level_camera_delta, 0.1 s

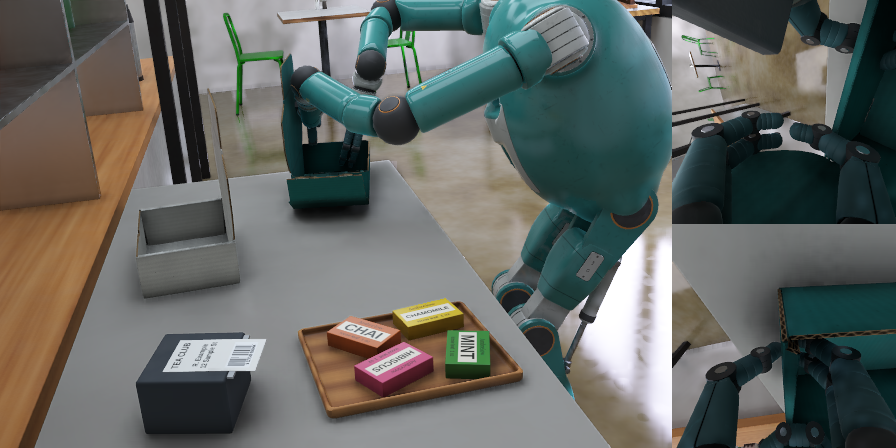R -12 516 1811, -31 95 -4, -2 -5 -100, 4, tips 0 -9 142, 12 12 146, -12 11 146. L -90 443 1853, -1 63 77, -4 77 -63, 6, tips 0 14 132, 12 -9 131, -12 -9 131. Base. Camera 550, -3 35 94, 100 8 0

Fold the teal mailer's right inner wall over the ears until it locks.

R498501501500500500496t500516492i500491497m500482491 L499518499501500499502t500503502i500501500m500501500 B500500500
